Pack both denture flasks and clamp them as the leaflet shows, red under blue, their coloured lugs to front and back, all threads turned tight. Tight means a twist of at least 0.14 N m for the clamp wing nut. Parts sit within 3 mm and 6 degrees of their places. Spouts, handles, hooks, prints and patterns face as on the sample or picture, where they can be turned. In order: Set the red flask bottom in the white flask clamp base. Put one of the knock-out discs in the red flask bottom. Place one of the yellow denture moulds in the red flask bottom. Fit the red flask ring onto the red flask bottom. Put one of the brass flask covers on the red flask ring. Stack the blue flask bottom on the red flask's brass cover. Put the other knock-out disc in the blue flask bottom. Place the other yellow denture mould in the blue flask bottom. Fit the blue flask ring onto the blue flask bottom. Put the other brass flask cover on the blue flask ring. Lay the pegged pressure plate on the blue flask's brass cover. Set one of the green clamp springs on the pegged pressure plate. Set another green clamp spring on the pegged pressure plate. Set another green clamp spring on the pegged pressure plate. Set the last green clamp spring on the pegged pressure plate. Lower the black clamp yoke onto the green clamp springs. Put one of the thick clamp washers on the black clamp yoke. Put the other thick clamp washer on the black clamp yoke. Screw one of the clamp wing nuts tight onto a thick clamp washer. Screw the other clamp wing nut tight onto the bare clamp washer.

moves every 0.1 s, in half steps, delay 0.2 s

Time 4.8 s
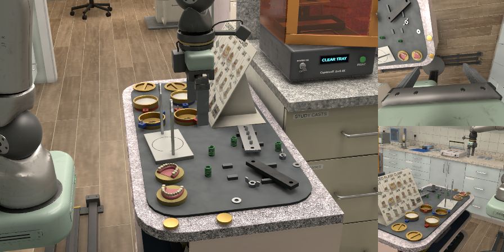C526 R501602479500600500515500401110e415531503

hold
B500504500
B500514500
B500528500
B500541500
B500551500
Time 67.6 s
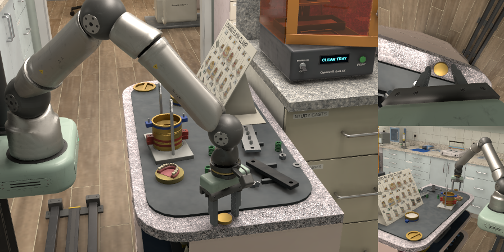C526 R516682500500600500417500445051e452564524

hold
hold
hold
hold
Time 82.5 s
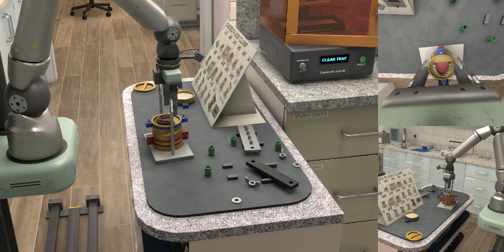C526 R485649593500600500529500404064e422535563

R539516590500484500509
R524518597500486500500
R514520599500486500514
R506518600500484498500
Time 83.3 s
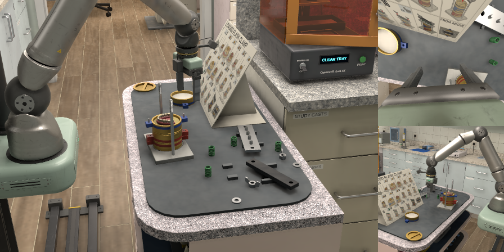C526 R495656633500600500550500414094e445549579

R488516600502484500500
R488516600502484498500
R488518598500486498500
R488522592500486500500
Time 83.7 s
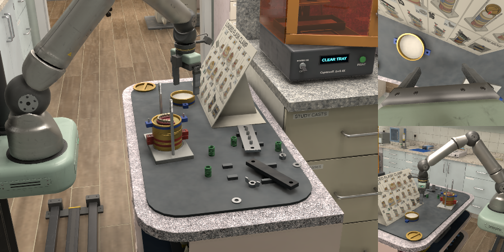C526 R493659656499600500560500420104e451557591

R491526580500488500500
R496524552500492500500
R497522526502494500500
R500514508
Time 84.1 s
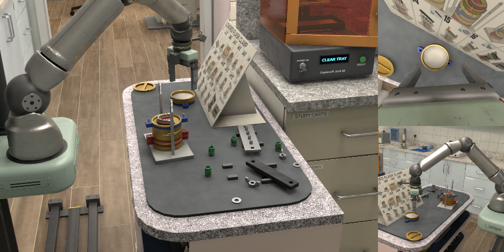C526 R490664675500600499568500427104e454566603

hold
hold
hold
R500500500
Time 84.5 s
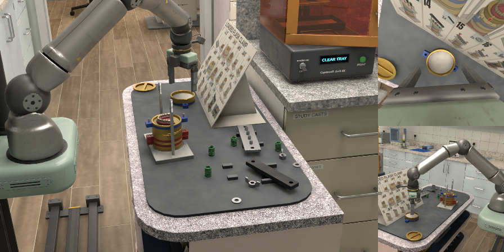C526 R490667677500600500569500428104e454568604

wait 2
R500510500
R498524500
R498538500
R500544500
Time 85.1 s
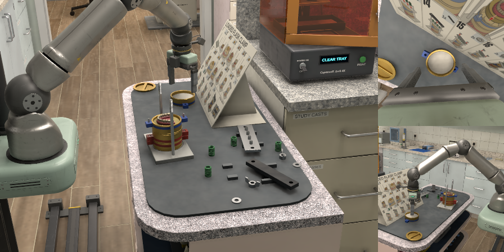C526 R490669677500600500569500428104e455569605

R500540500
R500528500
R500512500
R500504500
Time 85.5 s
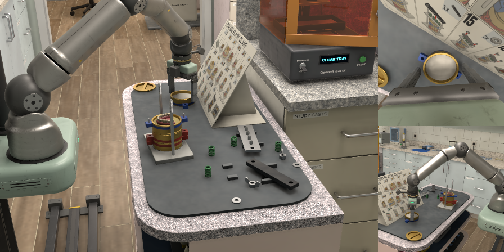C526 R490678677500600500569500428104e457572607

hold
R500500500500500500474
hold
hold
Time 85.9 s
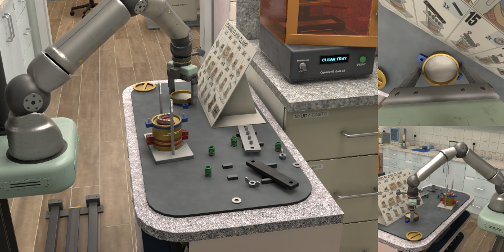C526 R490678677500600500569500428086e457572607

hold
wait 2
R500484500500502500500e500496494
R500466498500506500500e496486490
R502442490500516500500e485468481
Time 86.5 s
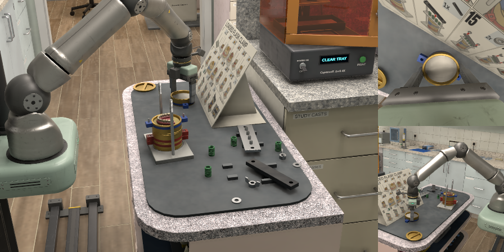C526 R490677677500600500569500427086e457572606

R503424478500526500500e477454473
R506422452500534500500
R507432430500538500500
R509450414500540500500
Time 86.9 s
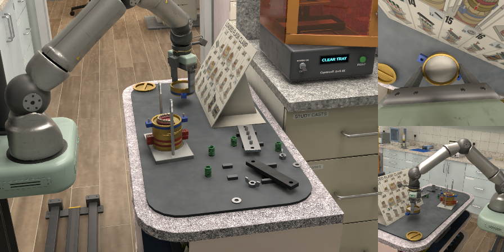C526 R491663671500600500554500416086e452563600

R512464406500540500500
R514474402498538500500
R512476400498538500500
R510478402500538500500
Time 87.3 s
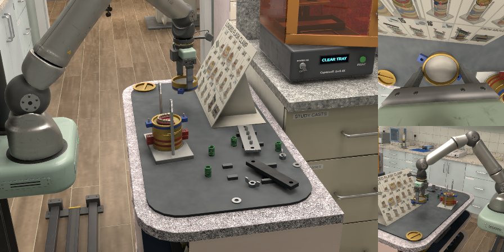C526 R494655651500600500527500404086e446551588

R508476400500538500500
R504476400500540500500
R500476402500540500500
R496476402500538502500
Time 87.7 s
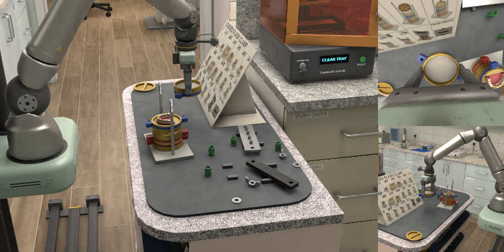C526 R495650629500600500496500400086e437543578

R490476402498538502500
R478476403498538500500
R465476411500538500500
R451478422500538500500
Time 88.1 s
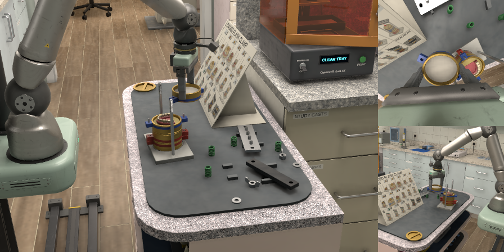C526 R493645607500600500467500406086e426537570

R442486436500536500500
R448506454498530500500
R463526469498524502500
R483532483500516502500
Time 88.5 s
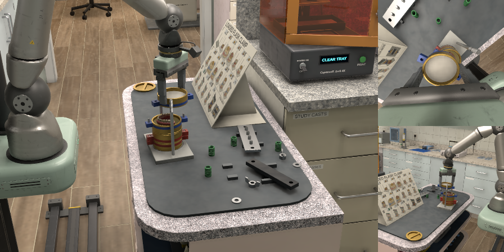C526 R482643592500600500443500418086e412532567

R494528494500512500500
R498516500
hold
hold
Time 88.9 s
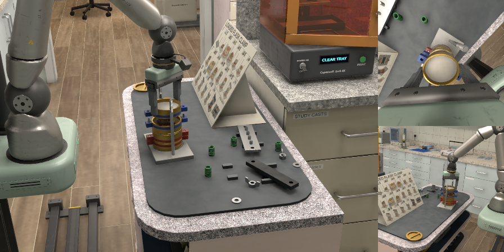C526 R480650590500600500435500424086e414533567

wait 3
R500500500
R500502498
R500504498
R500506500
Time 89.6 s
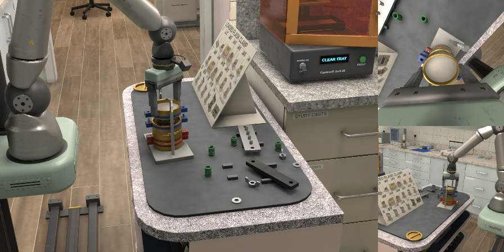C526 R479650590500600500435500424086e415533567

R500508500
R500508500
R500506500
R500506500
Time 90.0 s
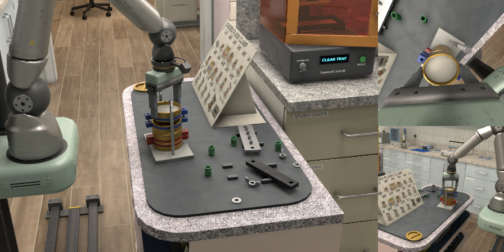C526 R480652590500600500435500424086e416533567

R500506500
R500506500
R500504500
hold
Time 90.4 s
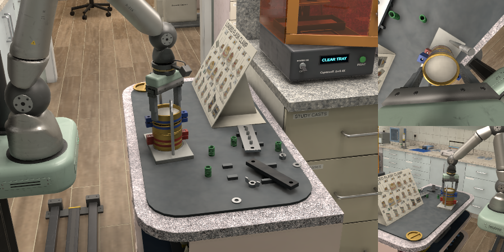C526 R480654590500600500435500424086e418534567

hold
R498502500500500500512
hold
hold
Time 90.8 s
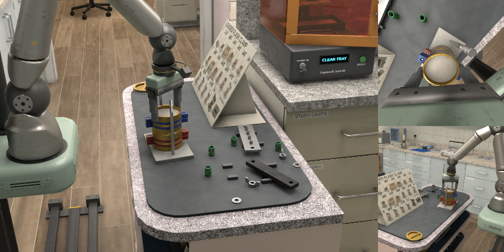C526 R480655590500600500435500424096e418534567

hold
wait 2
R500484500
R500468502
R497458514
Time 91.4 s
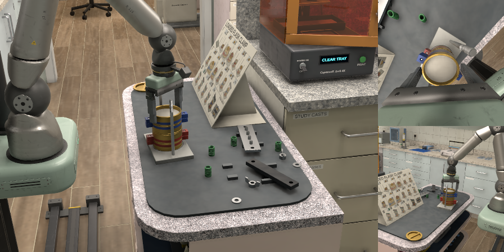C526 R479654590500600500435500424098e417534567

R495456532
R488468560
R481486583
R482500595500494500500
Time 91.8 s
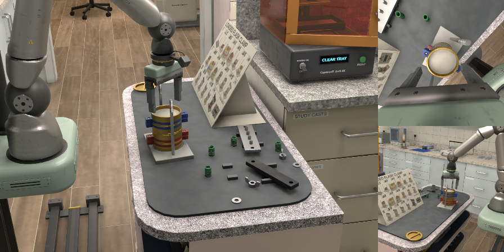C526 R479645595500600500435500424098e411532568

R480510595500486500500
R480516595500470500500e535512519
R480516595500452500500
R482516595500444500500
